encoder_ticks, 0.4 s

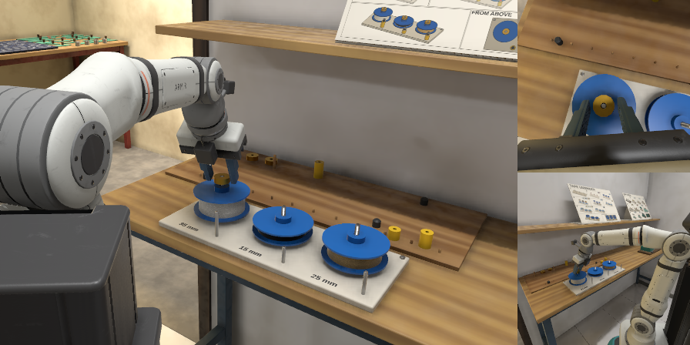R joints 19 -15 113 -2 55 3, 440 -136 87, 42 -18 -89, -36 -93 1, 40. Torso joints 121. Base. Camera -397 -123 438, 92 -9 -38, -9 -100 3
2260,1873,3337,2022,2674,2085,40,121,0,0,2048

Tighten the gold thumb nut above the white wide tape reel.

2348,1971,3225,2189,2878,1454,40,121,0,0,2048
